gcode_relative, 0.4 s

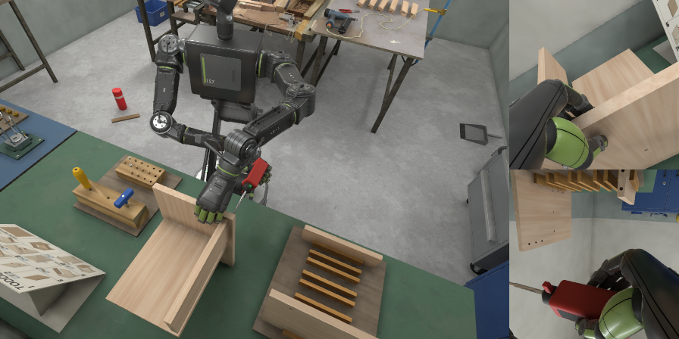R 510 221 1045, 74 16 65, 23 85 -48, 37, tips 16 18 124, 21 70 125, 4 70 125, -12 69 122, -28 68 109. L 699 114 1085, 4 -19 -98, -97 22 -8, 11, tips 16 -34 123, 20 -60 125, 5 -60 125, -12 -61 122, -27 -61 110. Base. Camera 1086 289 1778, -63 -8 -77, -19 98 6

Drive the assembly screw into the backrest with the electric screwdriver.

T1 G91 G1 X4.8 Y-1.7 Z-1.7 A0.0 B0.0 C0.0 S22.1
T2 G91 G1 X0.0 Y0.0 Z0.0 A0.0 B0.0 C0.0 S0.3
